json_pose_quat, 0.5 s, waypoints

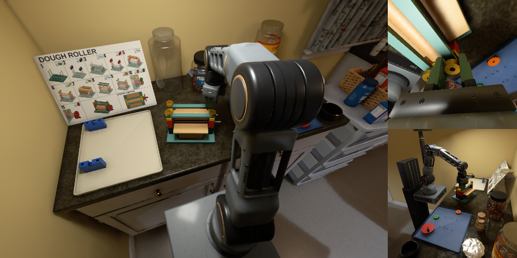R 469 -88 145, 0 0 -100, 76 -65 0, 25. Base. Camera 12 142 602, 59 -20 -78, -32 -95 0
{"arm": {"position": [0.469, -0.088, 0.145], "rotation": [0.001, -0.908, -0.420, -0.001], "gripper": 0.025}, "base": [0.000, 0.000, 0.000]}

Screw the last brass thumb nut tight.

{"arm": {"position": [0.468, -0.087, 0.145], "rotation": [0.000, -0.996, 0.093, -0.001], "gripper": 0.000}}
